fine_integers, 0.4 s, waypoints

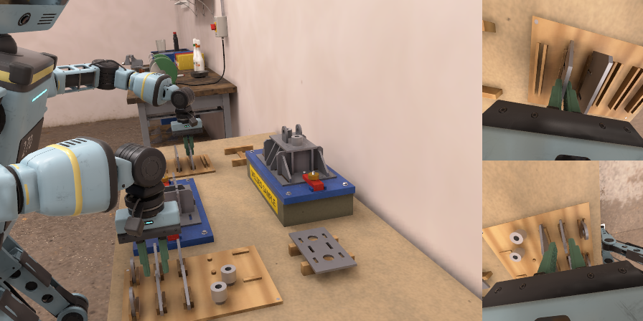R 383 -431 93, 0 0 -100, -100 1 0, 23. L 542 380 53, 1 0 -100, -100 1 -1, 6. Base. Camera 411 -1134 536, 20 92 -33, 97 -24 -7
38259,-43141,9320,22079,-22304,36,2348,54222,37997,5325,-22132,22280,-112,577,0,0,0

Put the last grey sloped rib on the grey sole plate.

38229,-43172,9348,22083,-22308,42,2349,53430,35408,11638,-23346,20982,-131,0,7,14,1
